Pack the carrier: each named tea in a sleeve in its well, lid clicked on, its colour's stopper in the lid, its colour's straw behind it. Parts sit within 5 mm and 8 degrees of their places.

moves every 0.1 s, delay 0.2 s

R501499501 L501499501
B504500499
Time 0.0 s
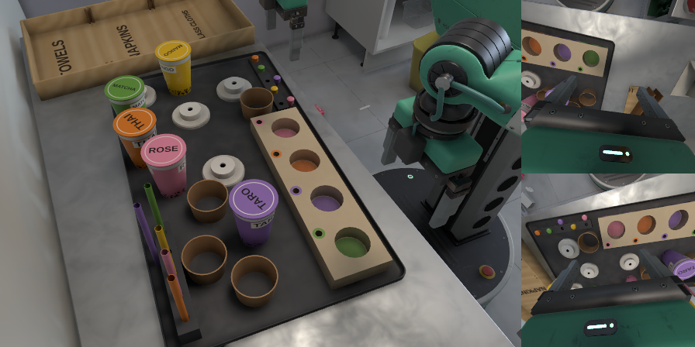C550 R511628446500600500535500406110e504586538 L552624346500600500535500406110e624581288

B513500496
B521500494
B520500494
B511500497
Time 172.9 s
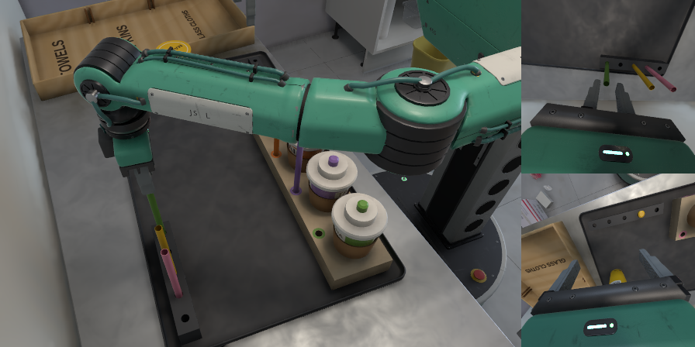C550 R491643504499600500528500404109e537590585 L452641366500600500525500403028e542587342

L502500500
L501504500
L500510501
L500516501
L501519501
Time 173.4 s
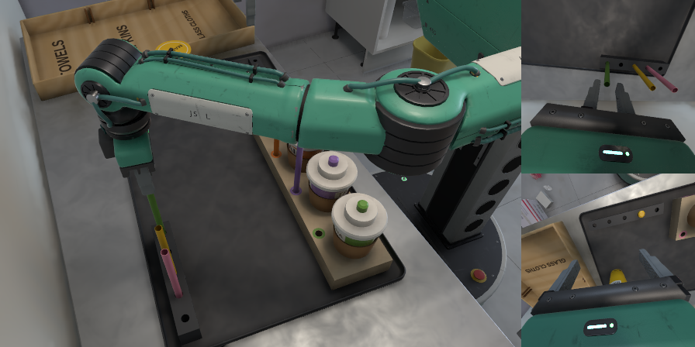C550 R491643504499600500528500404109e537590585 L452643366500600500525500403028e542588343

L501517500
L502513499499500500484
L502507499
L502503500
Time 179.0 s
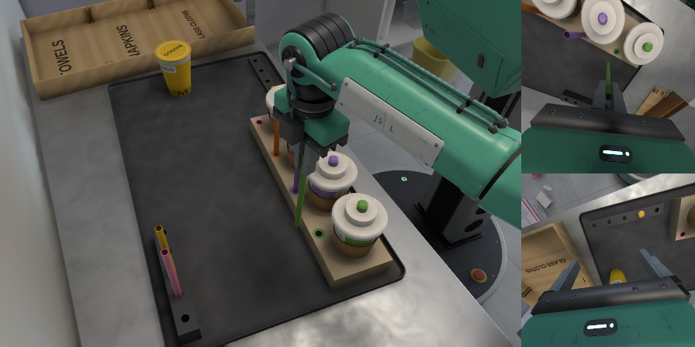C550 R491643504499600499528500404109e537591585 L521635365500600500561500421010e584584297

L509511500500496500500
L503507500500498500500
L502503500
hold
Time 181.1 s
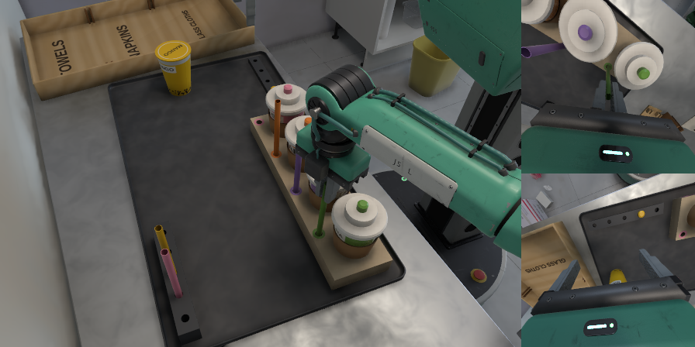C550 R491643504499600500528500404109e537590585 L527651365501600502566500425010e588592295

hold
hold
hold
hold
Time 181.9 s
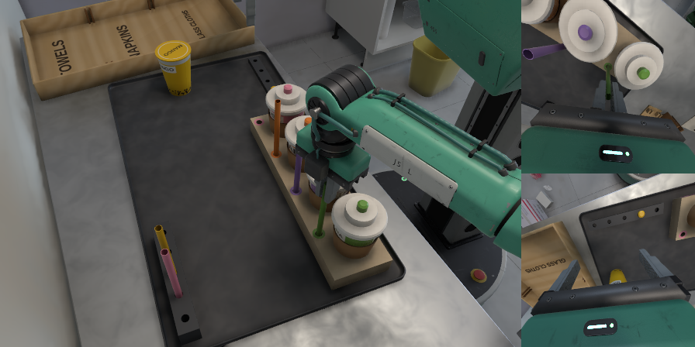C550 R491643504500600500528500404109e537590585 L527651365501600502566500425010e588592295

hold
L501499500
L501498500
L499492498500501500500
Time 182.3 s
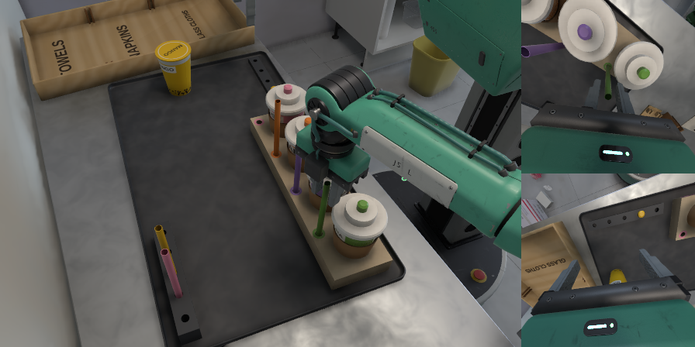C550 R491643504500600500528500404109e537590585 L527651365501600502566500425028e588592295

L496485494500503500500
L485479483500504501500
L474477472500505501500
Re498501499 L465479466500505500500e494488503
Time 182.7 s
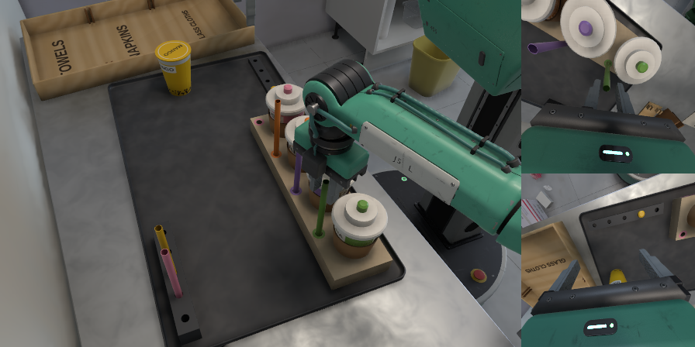C550 R491643504499600500528500404109e537590585 L524646362501600501564500423028e588590295

L461483465500505500500
L457486467499505501500
L455489470499505501500
L452491474499504501500
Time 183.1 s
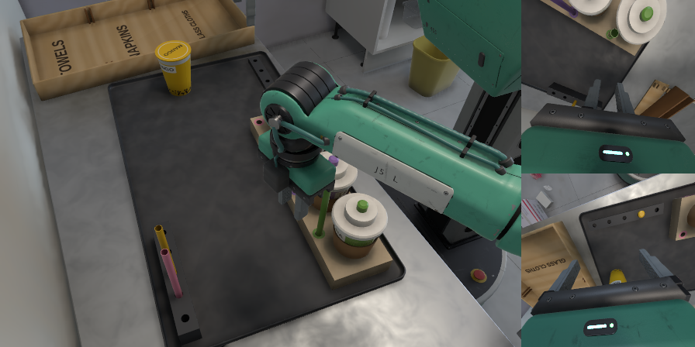C550 R491643504500600500528500404109e537590585 L507639348501600501558500418028e584586297

L451493477499504501500e468495521
L449495481499504501500e464494526
L448497484500505501500e460498531
L450502489500505501500e461503534
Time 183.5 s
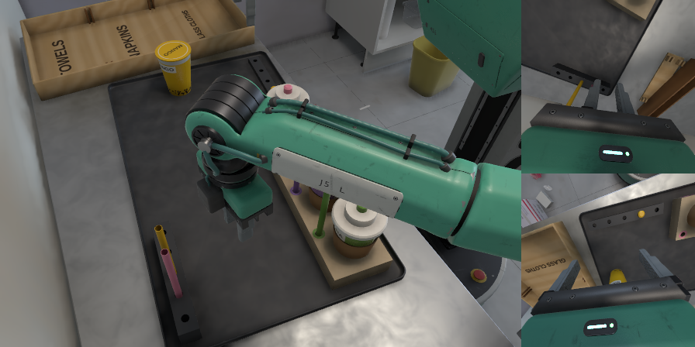C550 R491643504499600500528500404109e537590585 L485636338501600501553500415028e572584305

L456506492499505501500e462504536
L468510496499505501500e472505530
L480511498499504501500
L491510499
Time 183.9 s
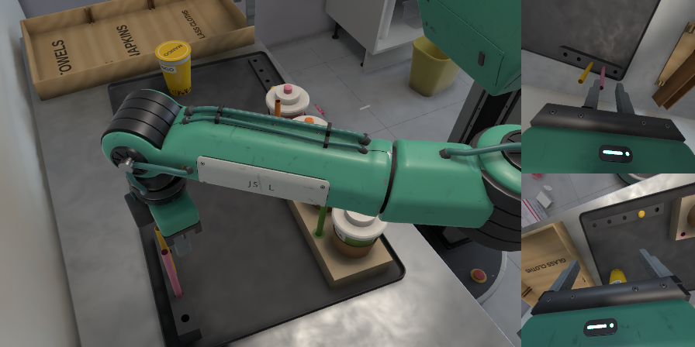C550 R490644504500600500528500404109e537590585 L466638335501600501546500411028e557585319

L498507499499501501500
L501504500
hold
hold
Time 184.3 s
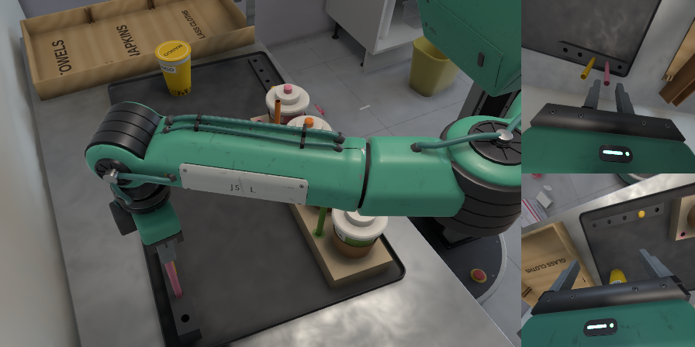C550 R491643504499600500528500404109e537590585 L463641334500600500544500410028e555587321

hold
L501504500
L500510500
L500516500
L500519500500500501500
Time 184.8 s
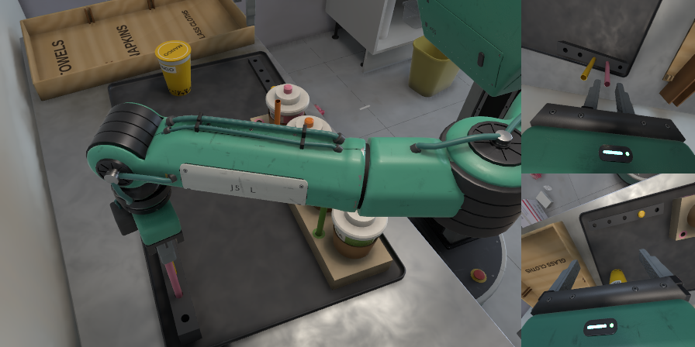C550 R491643504500600500528500404109e537590585 L463643335500600500544500410028e555588322

L501517499
L502513499500500500485
L501508499
L501504500
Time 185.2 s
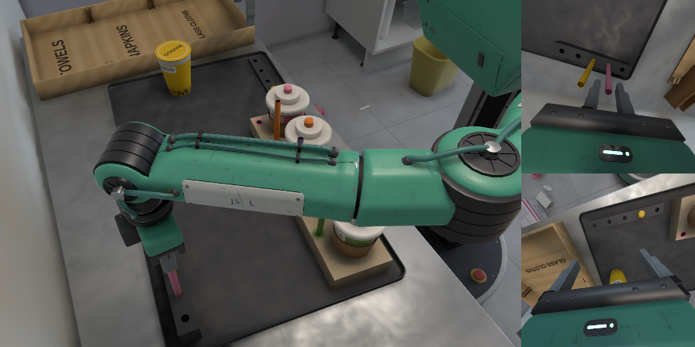C550 R491643504500600500528500404109e537590585 L462650335500600500544500410024e555592322

hold
hold
hold
hold
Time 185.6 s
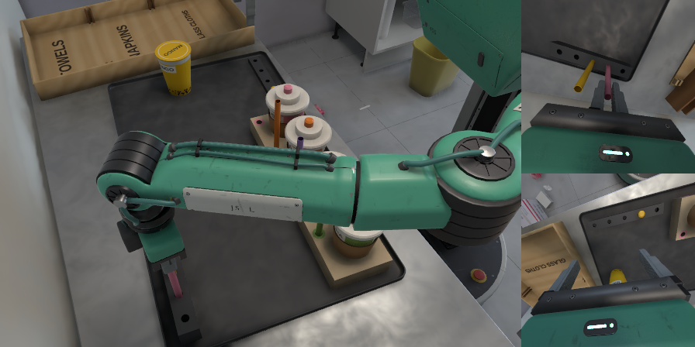C550 R491643504500600500528500404109e537590585 L462652335500600500544500410013e555593322

L501499499500500501497
hold
hold
hold
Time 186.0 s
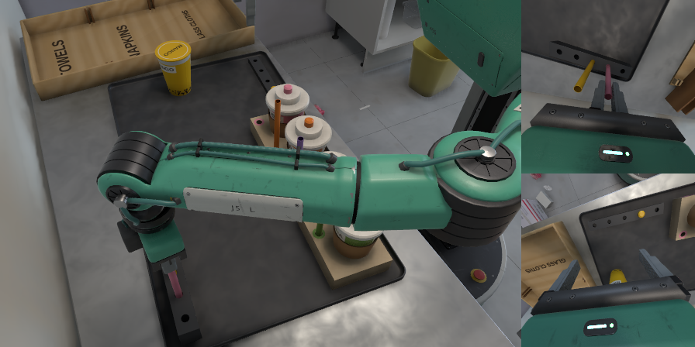C550 R491643504500600500528500404109e537590585 L462652335499600500544500410011e555593322

hold
hold
hold
L502499500
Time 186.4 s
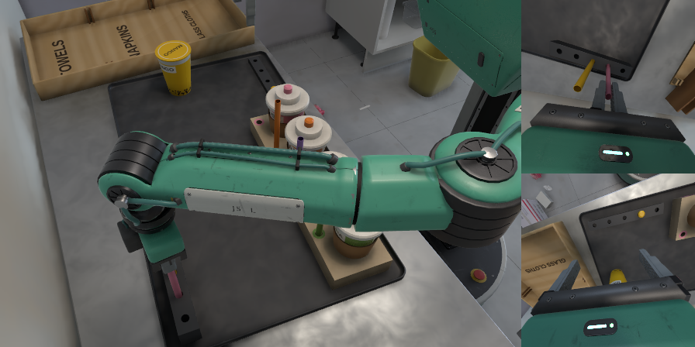C550 R491643504500600500528500404109e537590585 L462652335499600500544500410010e555593322

hold
hold
hold
L501491500
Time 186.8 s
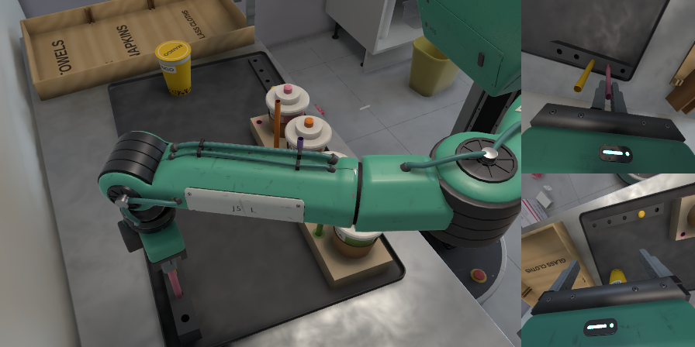C550 R491643504500600500528500404109e537590585 L462652335499600500544500410010e555593322

L501482500
L502471500e497485502
L503466502e498482502
L506469514500498500500e500485501
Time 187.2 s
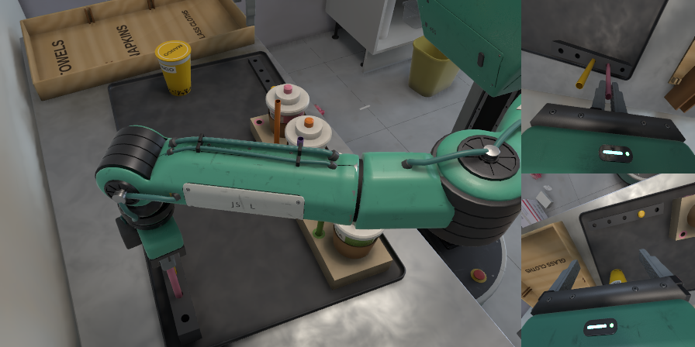C550 R491643504500600500528500404109e537590585 L462647335499600500544500410010e555589321

L510477528500496500500e500491500
L513483540500495500500e501493500
L516488548500496500500e499494502
L518491552501497499500
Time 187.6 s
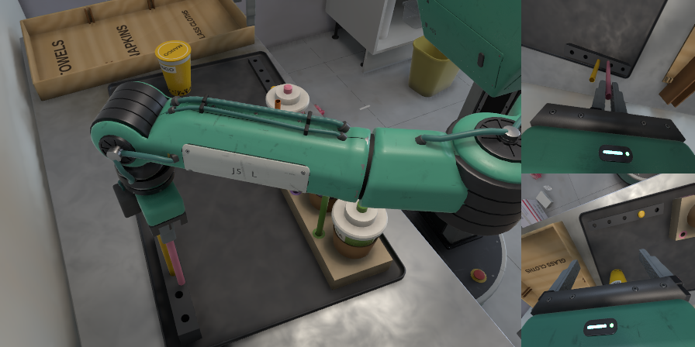C550 R491643504500600500528500404109e537590585 L465636343499600500547500412010e556584320

L517491553501497499500
L518495553500497500500
L518496554500497500500
L518497553501497500500e489497514
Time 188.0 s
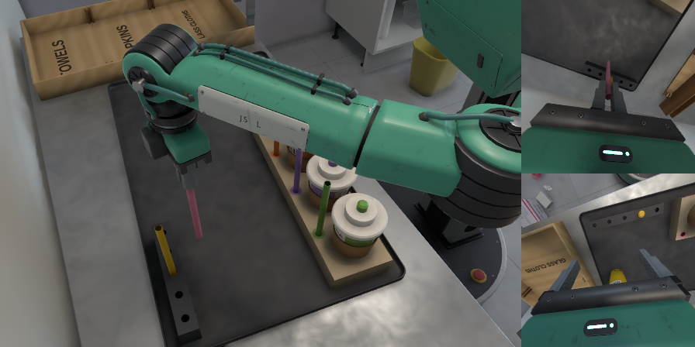C550 R491643504499600500528500404109e537591585 L472632365500600500552500415010e555582322

L517497553501498500500
L518498553500498500500
L518499553500497500500
L517500553
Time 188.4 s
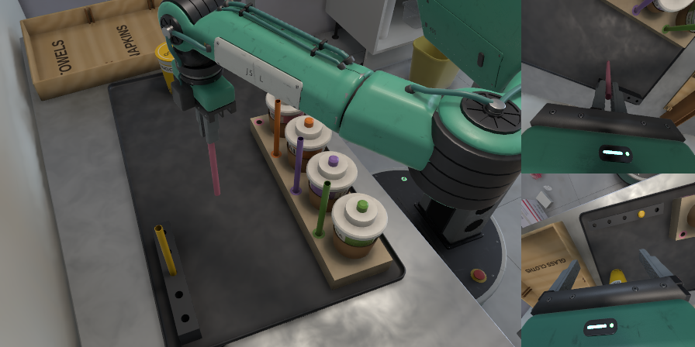C550 R491643504500600500528500404109e537590585 L480631388499600500555500417010e550581329

L517501553501498500500e484499527
L518501553501497500500e484498529
L518502552500497500500e485500530
L519504552500497500500e485503532
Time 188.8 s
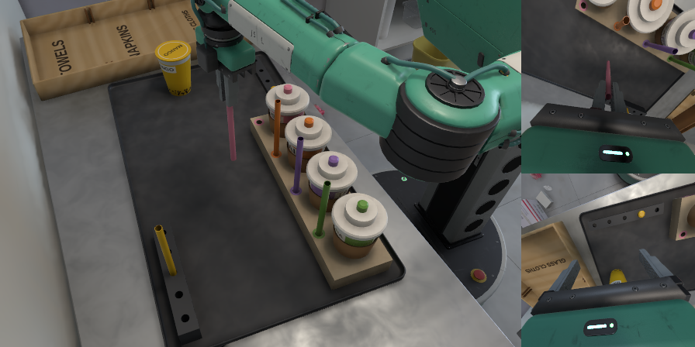C550 R491643504500600500528500404109e537590585 L487632411499600500558500419010e544581340

L518506551500497500500e486504533
L516507547501497500500e488502532
L514509541501496500500e490505529
L511510530500496500500
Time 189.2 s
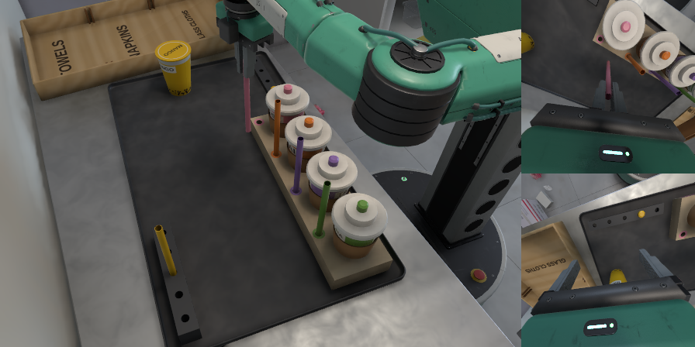C550 R491643504500600500528500404109e537590585 L495634433500600499562500422010e539581353

L507509519500497500500
L504508508
L502506501
hold
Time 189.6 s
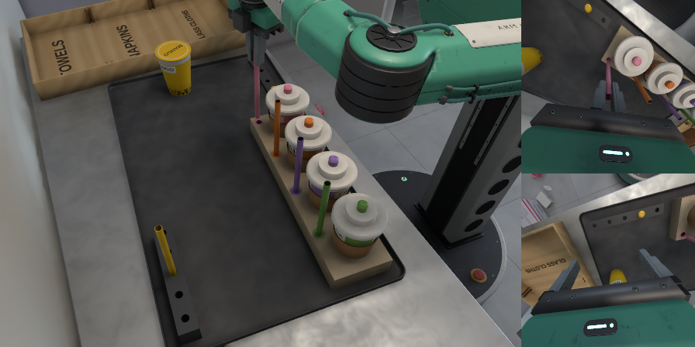C550 R491643504500600500528500404109e536590585 L499638444500600499566499425010e537583360

hold
hold
L502502499
L503505498501499500500
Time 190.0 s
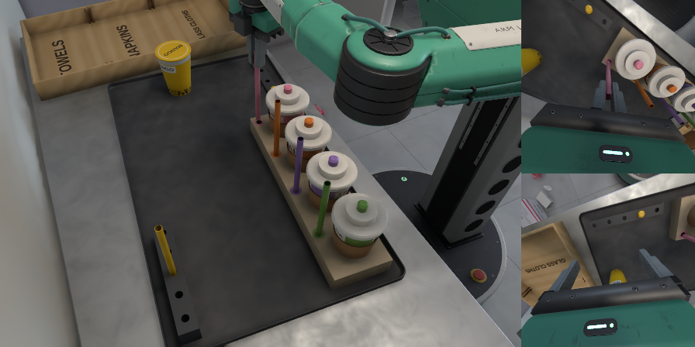C550 R491643504500600500528500404109e536590585 L499640445500600500566500425010e536584360

L503507498
L502508498500500501500
L502511499
L502513499
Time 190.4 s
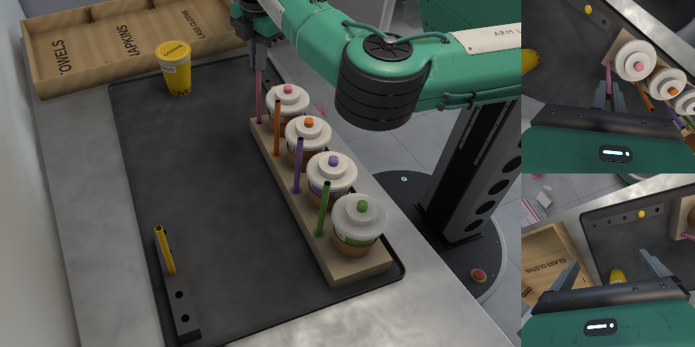C550 R491643504500600500528500404109e537590585 L499643444500600500566500425010e537586359

L501515500
L501514499
L501510499
L502506499
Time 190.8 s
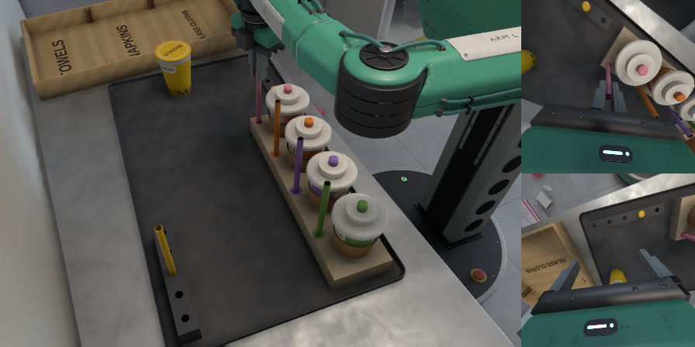C550 R491643504500600500528500404109e537590585 L499649444499600500566500425010e537590359

hold
L501500500
hold
hold
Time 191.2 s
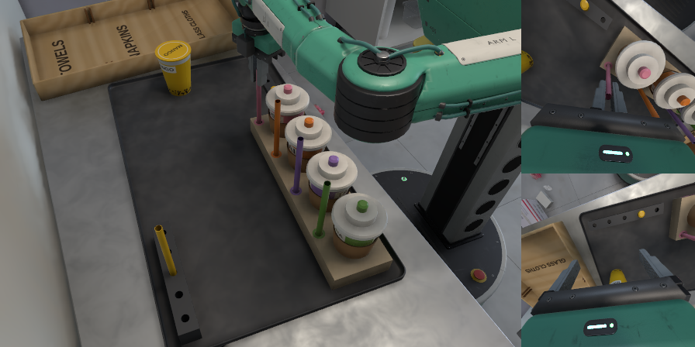C550 R491643504500600500528500404109e536590585 L499651444499600500566500425010e537591359

L502499499500500500518
hold
hold
hold
L501498500
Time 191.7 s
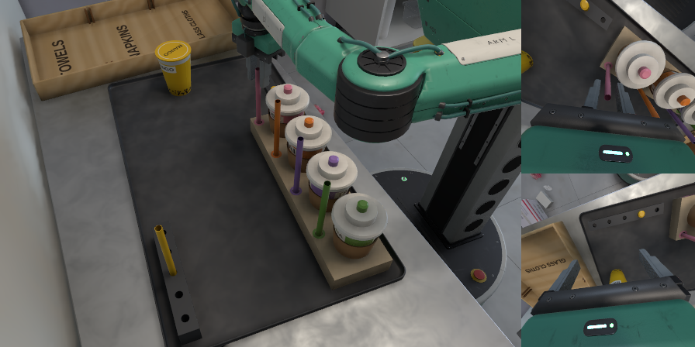C550 R491643504500600500528500404109e536590585 L500651444500600500566500425028e537591359

L501492499
L502483498500500500536e500489498
L506470493e502483493
L510460487500500500540e505479485
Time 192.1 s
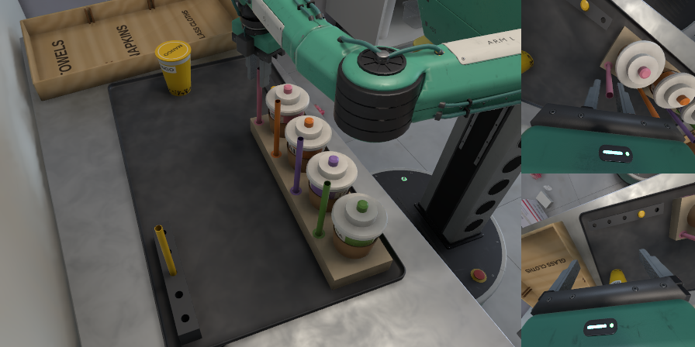C550 R491643504500600500528500404109e536590585 L500649444500600500566500425030e537589359

L515457480501500500540e508478478
L518460475500500500530
L518466475
L516473478
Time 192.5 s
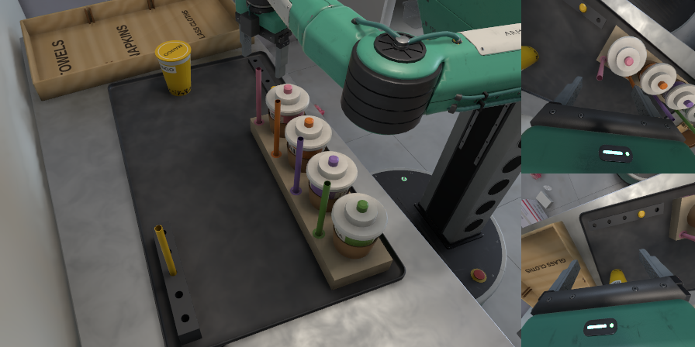C550 R491643504500600500528500404109e536590585 L504633438499600501566501425109e540580350

L513481482
L510487487
L507491491
L505495495
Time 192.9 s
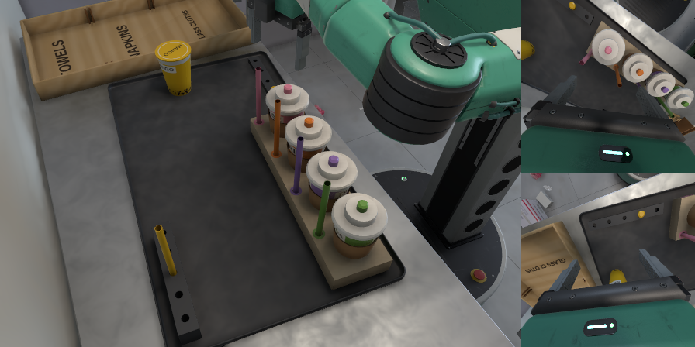C550 R491643504500600500528500404109e537590585 L510623429499600500566501425110e543575342

hold
L501499499
L501499499
hold
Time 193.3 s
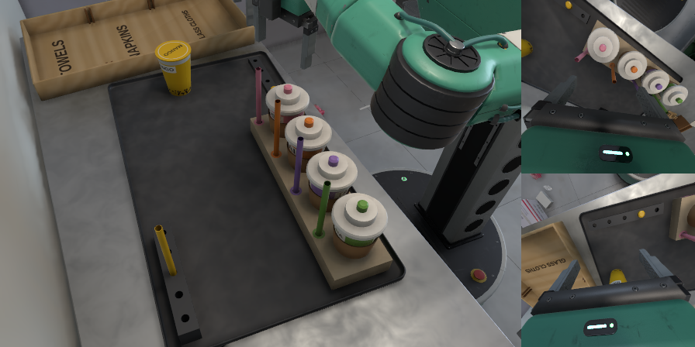C550 R491643504500600500528500404109e537590585 L511621427499600500566500425110e544575341

hold
hold
hold
hold
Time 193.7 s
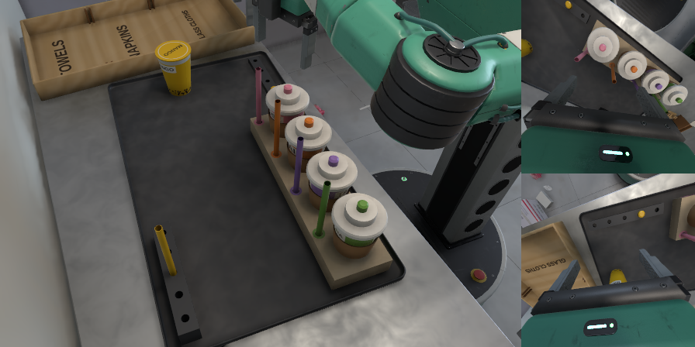C550 R491643504500600500528500404109e537590585 L511621427500600500566500425110e544575341

hold
hold
hold
hold
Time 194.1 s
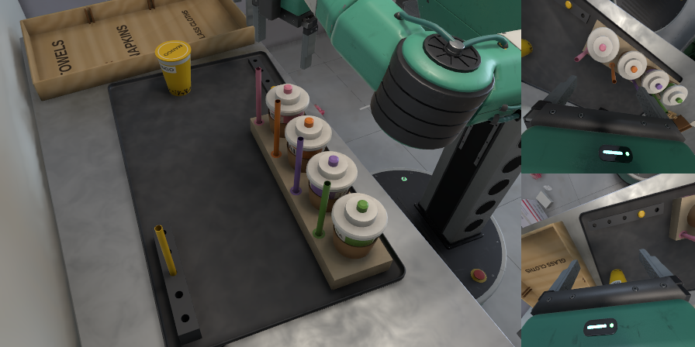C550 R491643504500600500528500404109e537590585 L511621427500600500566500425110e544575341

done
